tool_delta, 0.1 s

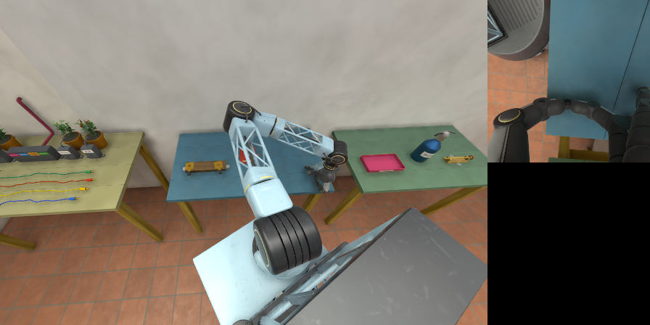R 417 918 539, 0 100 0, -13 0 99, 8, tips 0 -18 157, 30 120 161, 0 13 159, -30 116 164. Camera 925, 0 80 60, 100 0 0

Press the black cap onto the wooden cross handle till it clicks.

R502501494500500500492t500518489i500492506m500472481r500494504
